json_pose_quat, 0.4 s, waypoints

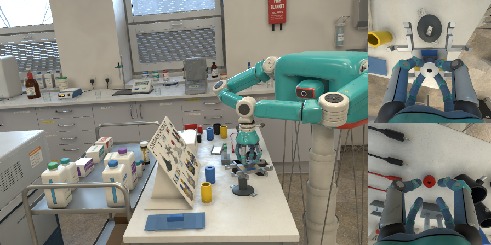R 263 -250 62, 1 0 -100, 92 39 1, 46, tips 0 -30 123, 30 0 123, 0 30 123, -30 0 123. L 529 68 160, 0 0 -100, -90 -44 0, 30, tips 0 22 123, 22 0 122, 0 -22 123, -21 0 122. Base. Camera 1330 989 679, -48 -83 -28, -85 52 -8
{"right": {"position": [0.263, -0.250, 0.062], "rotation": [0.003, 0.552, 0.834, 0.002], "gripper": 0.046, "thumb": [0.000, -0.030, 0.123], "index": [0.030, 0.000, 0.123], "middle": [0.000, 0.030, 0.123], "ring": [-0.030, 0.000, 0.123]}, "left": {"position": [0.529, 0.068, 0.160], "rotation": [0.001, -0.848, 0.529, 0.001], "gripper": 0.030, "thumb": [0.000, 0.022, 0.123], "index": [0.022, 0.000, 0.122], "middle": [0.000, -0.022, 0.123], "ring": [-0.021, 0.000, 0.122]}, "base": [0.000, 0.000, 0.000]}

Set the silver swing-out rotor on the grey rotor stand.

{"right": {"gripper": 0.047, "thumb": [0.000, -0.031, 0.124]}, "left": {"position": [0.510, 0.008, 0.154], "rotation": [0.001, -0.759, 0.651, 0.003], "gripper": 0.015, "thumb": [0.000, -0.003, 0.109], "index": [-0.011, 0.000, 0.101], "middle": [0.000, 0.012, 0.101], "ring": [0.012, 0.000, 0.101]}}
